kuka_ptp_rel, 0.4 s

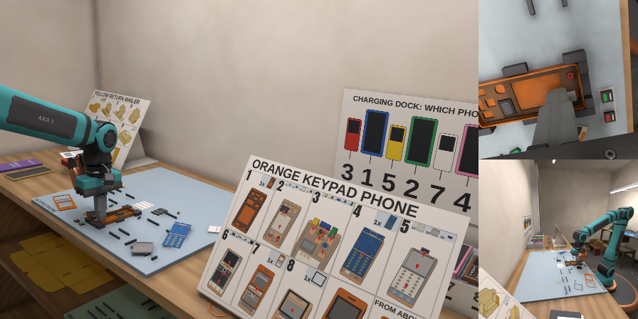R joints -15 -16 129 0 67 -72, 448 103 28, 0 0 -100, -100 5 0, 0. Base. Camera -113 -776 496, 77 57 -28, 61 -79 5

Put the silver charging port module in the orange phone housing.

PTP_REL {A1 -0.31, A2 -0.20, A3 0.15, A4 0.00, A5 0.05, A6 0.31}
GRIP(0.3)
